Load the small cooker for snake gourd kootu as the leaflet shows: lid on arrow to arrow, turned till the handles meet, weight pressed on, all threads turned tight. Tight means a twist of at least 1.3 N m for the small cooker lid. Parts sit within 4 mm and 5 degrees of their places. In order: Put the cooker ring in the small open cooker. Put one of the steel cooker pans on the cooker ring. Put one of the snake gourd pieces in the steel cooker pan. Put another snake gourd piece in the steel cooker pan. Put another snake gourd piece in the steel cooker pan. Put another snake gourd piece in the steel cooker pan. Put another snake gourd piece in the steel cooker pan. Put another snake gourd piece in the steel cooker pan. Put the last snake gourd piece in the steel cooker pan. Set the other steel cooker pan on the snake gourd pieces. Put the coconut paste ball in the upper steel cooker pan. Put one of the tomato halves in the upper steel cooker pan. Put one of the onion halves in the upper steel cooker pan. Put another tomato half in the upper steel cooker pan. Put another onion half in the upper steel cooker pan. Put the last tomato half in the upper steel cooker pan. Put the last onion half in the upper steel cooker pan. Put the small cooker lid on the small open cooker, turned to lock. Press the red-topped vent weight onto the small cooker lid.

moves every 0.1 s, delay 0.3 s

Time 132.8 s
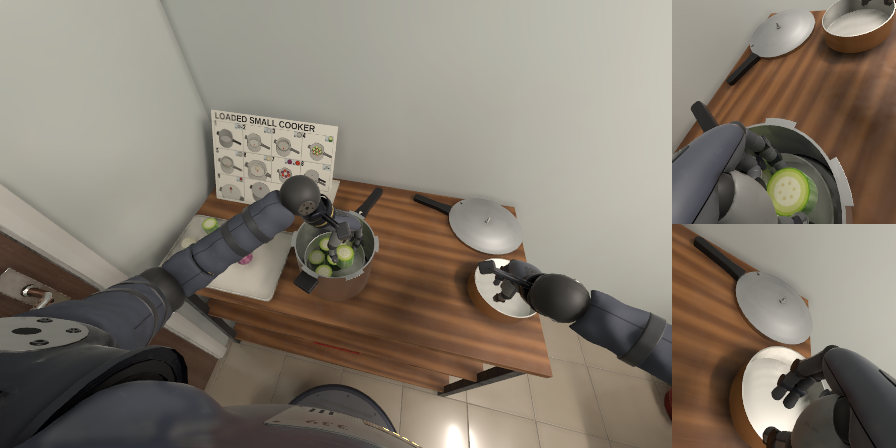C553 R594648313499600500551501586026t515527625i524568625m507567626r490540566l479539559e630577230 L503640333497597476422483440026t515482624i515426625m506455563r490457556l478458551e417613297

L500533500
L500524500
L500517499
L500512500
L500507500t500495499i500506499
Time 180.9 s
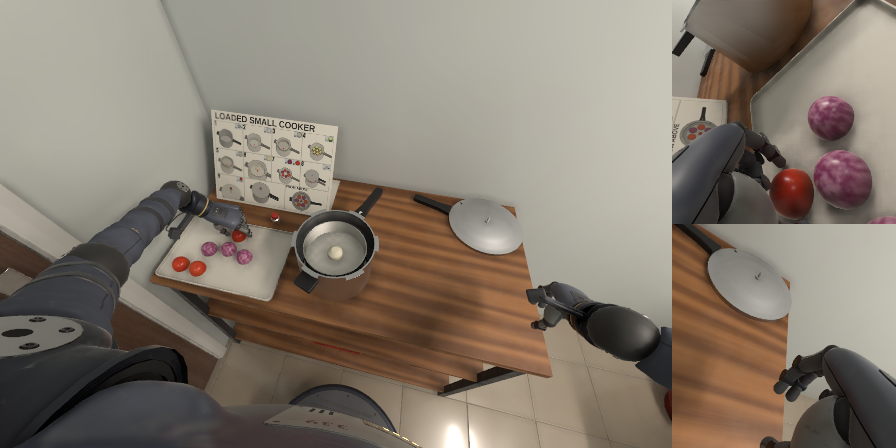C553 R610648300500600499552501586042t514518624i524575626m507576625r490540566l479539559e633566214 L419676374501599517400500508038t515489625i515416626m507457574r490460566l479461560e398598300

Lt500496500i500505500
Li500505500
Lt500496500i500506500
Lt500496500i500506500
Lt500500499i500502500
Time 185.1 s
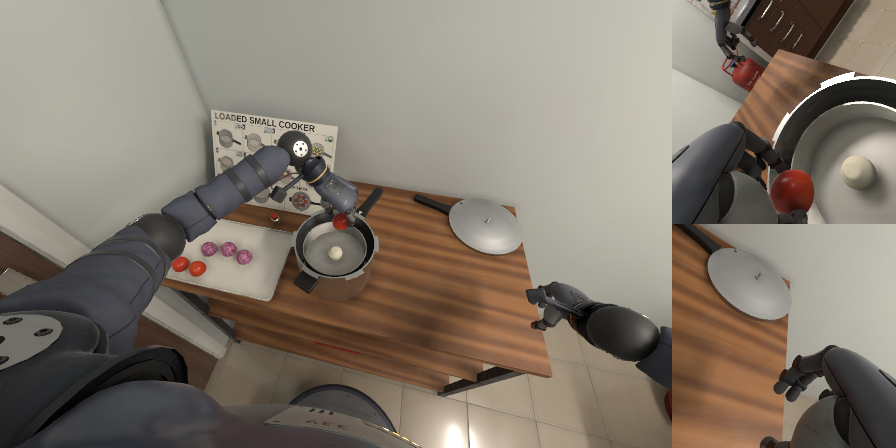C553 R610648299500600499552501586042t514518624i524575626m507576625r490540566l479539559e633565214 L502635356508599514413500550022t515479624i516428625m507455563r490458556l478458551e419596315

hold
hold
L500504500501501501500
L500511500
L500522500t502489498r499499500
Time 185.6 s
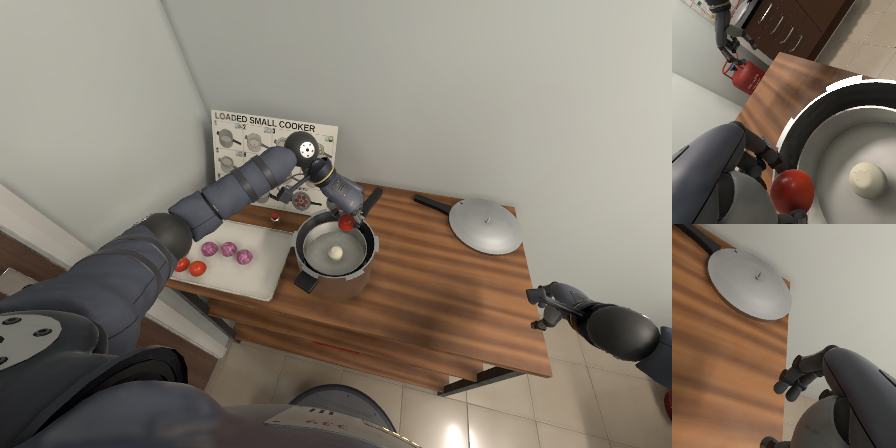C553 R610648300500600499552501586042t514518624i524575626m507576625r490540566l479539559e634565214 L505636356509599514414501551022t515479624i516428625m507455563r490458556l478458551e421597315

L499530500
L499533500
L500531500
L500525499
L500519499
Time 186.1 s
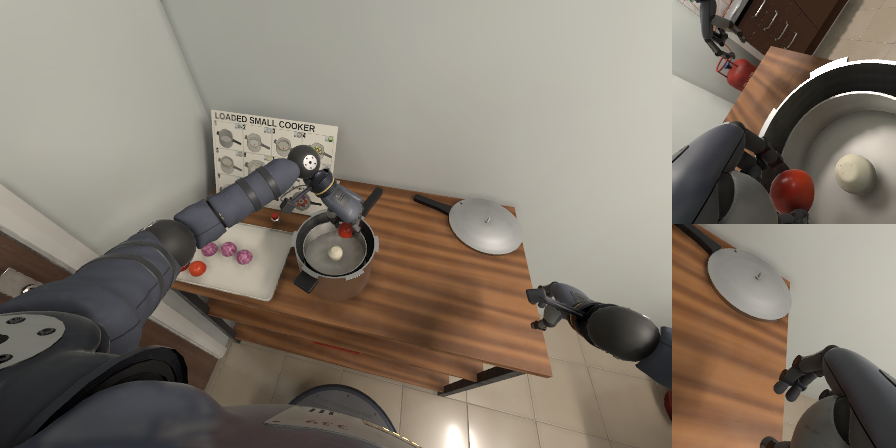C553 R610648299500600499552501586042t514518624i524575626m507576625r490540566l479539559e634565214 L505646356508599515414500552022t516479624i516428625m507455563r490457556l478458551e422599313

L500513500
L500508500t500492499i500508499
L499504500t500497500i500503500
Lt500501500i500499500
L500500500t500502500i501498500
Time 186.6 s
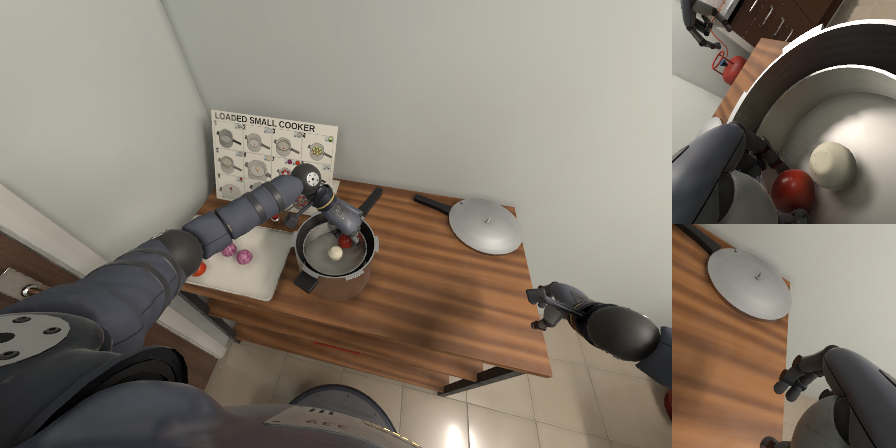C553 R610648300500600499552501586042t514518624i524575626m507576625r490540566l479539559e634565214 L505657356508599515414499552022t516479624i515428625m507455563r489457556l478458551e425603311

Lt500503500i500497500
Lt500504500i500496500
Li500497500
Lt500502500
hold
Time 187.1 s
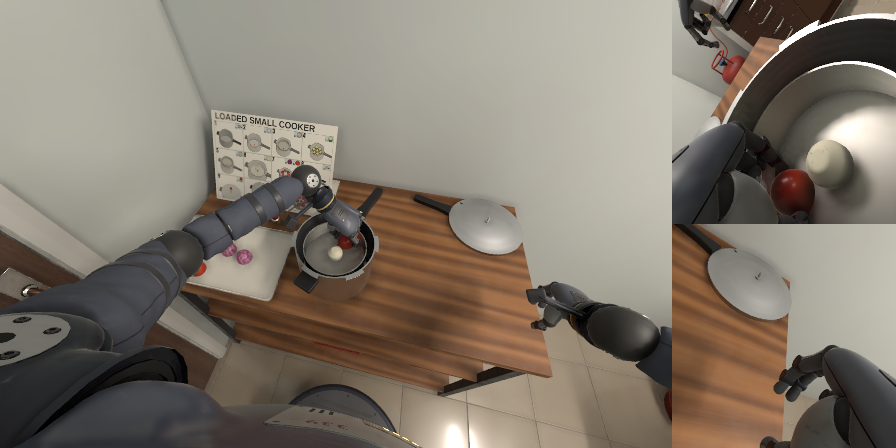C553 R610648300500600499552501586042t514518624i524575626m507576625r490540566l479539559e634565214 L505658356508599515414499552028t516483624i515425626m507455563r489457556l478458551e425604311

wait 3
L500493500
L500485500e494493504
L500472500m500501504r500502502l500501501
L499460500m500502507r500501504l501502505
L498450500500498500500t499500500i500499500m500502508l501503505
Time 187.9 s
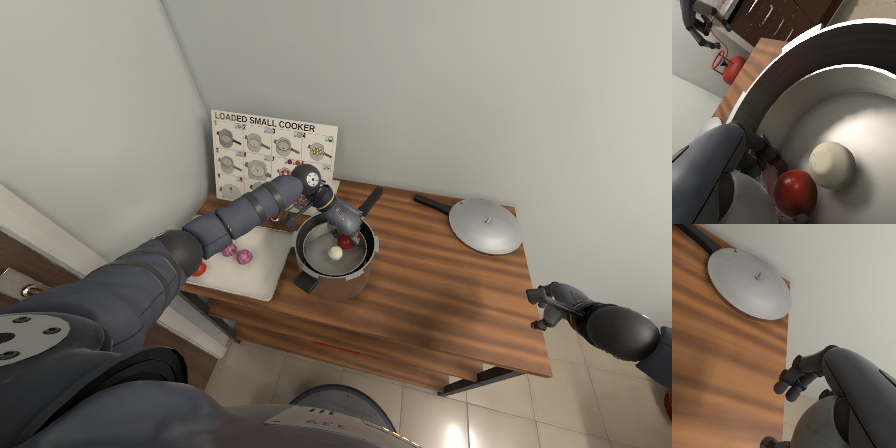C553 R610648299500600499552501586042t514518624i524575626m507576625r490540566l479539559e634565214 L505655356508599515414499552031t516485624i515423626m507455563r489457556l478458551e424602312

L495448500500496500500t499503500i500496500m500500506r500501507l500501504
L487457500501491500500t499505500i500494500m500500504l500500503
L478470501501486499500r500501505l500500503
L473487501501483499500m500500502
L472500501501481499500
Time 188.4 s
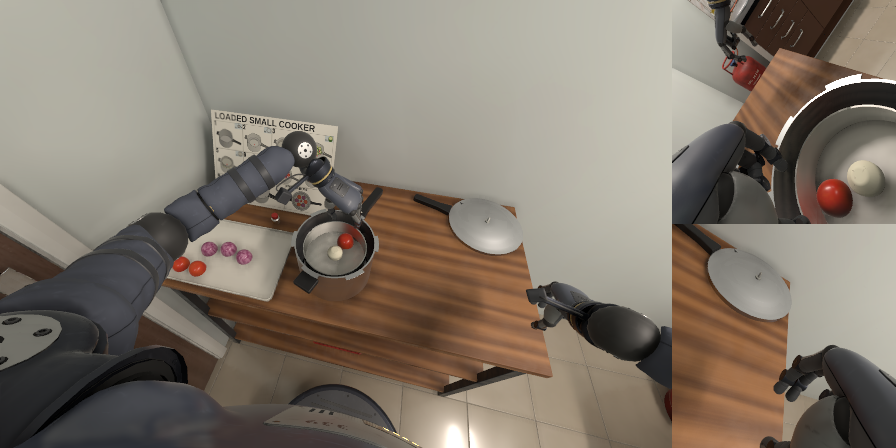C553 R610648300500600499552501586042t514518624i524575626m507576625r490540566l479539559e633565214 L503633356508598516412499548032t515486624i515420626m507457572r490460563l478460556e420596315

L473507501501481500500l501500501
L474508501501482500500
L474508502502482500500
L473508502502481500500
L473508501502481500500
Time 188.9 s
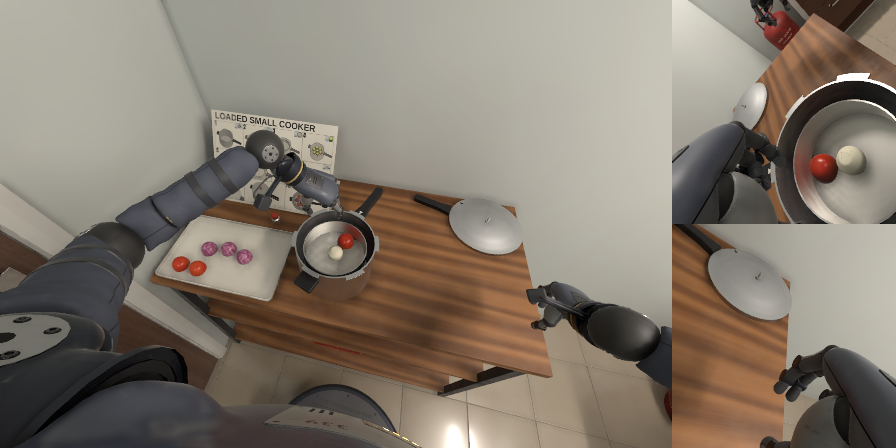C553 R610648300500600499552501586042t514518624i524575626m507576625r490540566l479539559e634565214 L489629357503598520401499516038t515490624i515417626m507457574r490460566l478461559e404594308

L473508501502482500500
L473508501502482500500
L473508502502482500500
L473508502501482501500
L473508502501482501500
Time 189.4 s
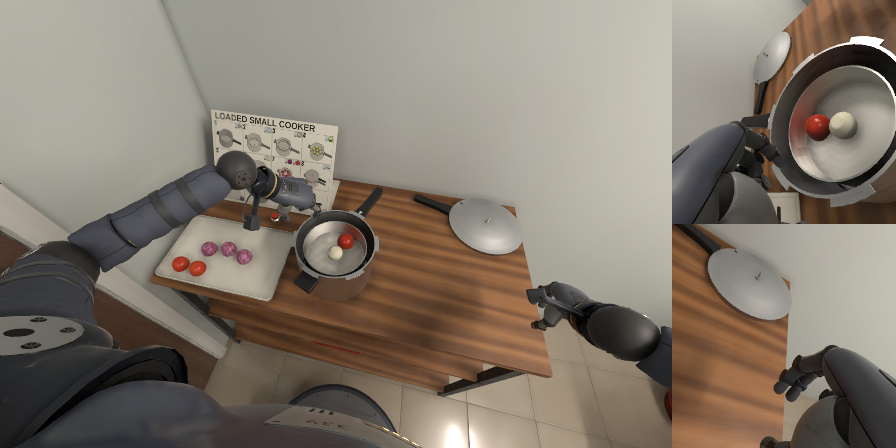C553 R610648300500600499552501586042t514518624i524575626m507576625r490540566l479539559e634565214 L474633358495597523402500482038t515490624i515417626m507457574r490460566l479460559e391592298

L474508501502482501500
L474507501502481501500
L473507502501481501500
L473508502501482501500
L473509502501482501500
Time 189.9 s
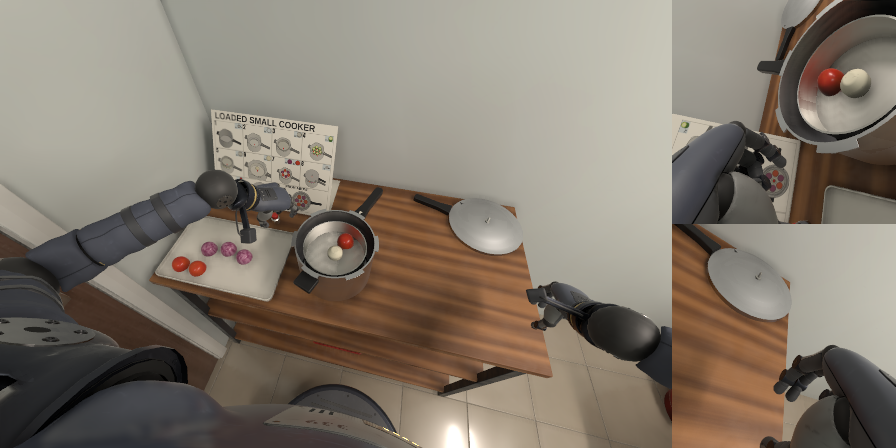C553 R610648299500600499552501586042t514518624i524575626m507576625r490540566l479539559e634565214 L459638359486596523414500450038t515490624i515417626m507457574r490460566l479460559e382589289

L473508502502481501500
L473508502502481501500
L474508502501482502500e497500493
L474508502500482502500
L473508502501481502500
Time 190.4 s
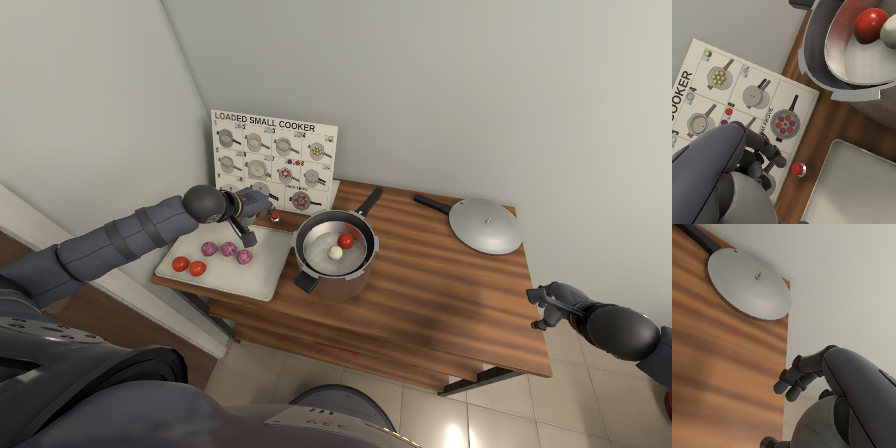C553 R610648300500600499552501586042t514518624i524575626m507576625r490540566l479539559e634565214 L443642360477596518439501421038t515490624i515417626m507457574r490460566l479460559e377589281

L473508502501481501500
L473508503501482501500
L473508503500482502500
L473508502500482502500
L474510502500482502500
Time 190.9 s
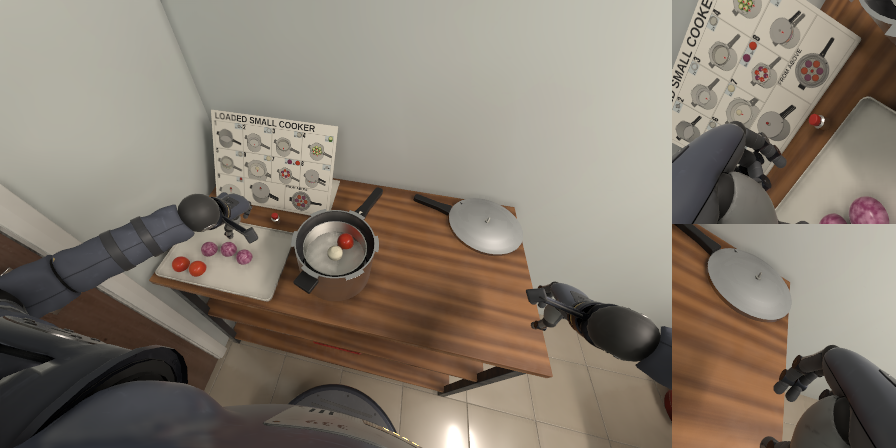C553 R610648300500600499552501586042t514518624i524575626m507576625r490540566l479539559e634565214 L429646361471595511466501406038t515490624i515417626m507457574r490460566l479460559e377590278

L476514502500483502500
L483521502500488502500
L490526501500493501500
L496522500
L499514500
